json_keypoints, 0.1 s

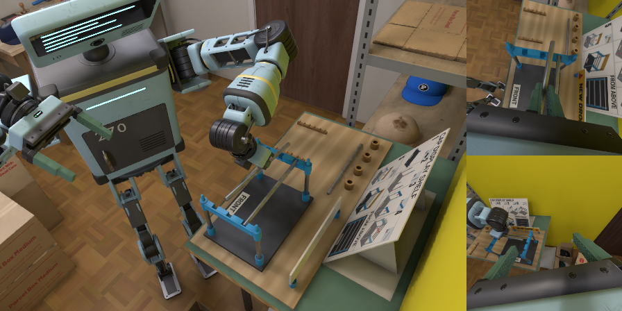R 447 -101 510, 61 56 -57, 70 -71 5, 110. L 430 289 247, -17 51 -84, 94 34 2, 11. Base. Camera 1010 -37 937, -66 27 -70, 47 88 -10
{"right": {"points": [373.8, -167.4, 577.8, 401.2, -54.4, 506.5, 492.3, -146.9, 513.3]}, "left": {"points": [450.5, 228.1, 348.6, 444.4, 294.4, 247.6, 415.4, 283.8, 247.1]}, "base": [0.0, 0.0, 0.000]}

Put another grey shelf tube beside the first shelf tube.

{"right": {"points": [373.9, -167.4, 577.6, 401.3, -54.3, 506.3, 492.4, -146.8, 513.1]}, "left": {"points": [456.5, 219.3, 326.9, 438.7, 281.5, 225.3, 420.5, 273.2, 225.4]}}
